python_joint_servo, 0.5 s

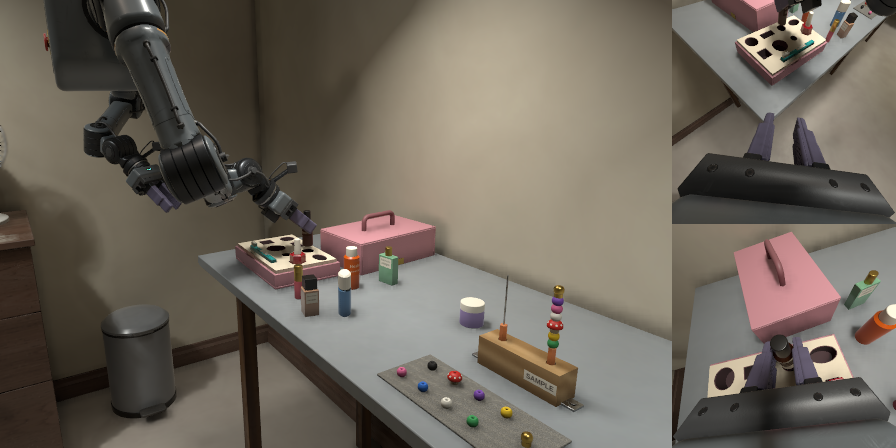R joints 11 37 -73 112 53 -56 -152, 427 -141 113, 75 -1 -66, -2 -100 0, 26. L joints 21 58 -127 136 59 -26 -173, 141 103 147, 50 -54 -68, -73 -68 0, 29. Torso joints 538. Base. Camera -67 -1310 453, 43 87 -26, 90 -44 -1
right.servo_j([0.193, 0.638, -1.279, 1.948, 0.927, -0.975, -2.649])
right.gripper.move(0.026)
left.servo_j([0.365, 1.008, -2.220, 2.374, 1.035, -0.459, -3.012])
left.gripper.move(0.029)
torso.move(0.538)
base.move(0.000, 0.000, 0.000)

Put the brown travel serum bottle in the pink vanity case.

right.servo_j([0.184, 0.634, -1.277, 1.914, 0.900, -0.949, -2.614])
right.gripper.move(0.000)
